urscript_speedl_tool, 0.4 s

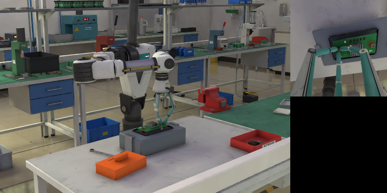R 74 563 1834, 0 100 0, -100 0 -1, 10, tips 0 -11 199, 10 5 199, -10 6 199. Base. Camera 671, 0 23 97, 100 1 0

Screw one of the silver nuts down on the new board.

speedl(in_tool([0.002, -0.002, 0.000, 0.01, 0.00, 2.03]), a=5)
rq_move(255)
set_thumb([0.000, 0.000, 0.000])
set_index([0.000, 0.000, 0.000])
set_middle([0.000, 0.000, 0.000])
set_base([0.000, 0.000, 0.000])
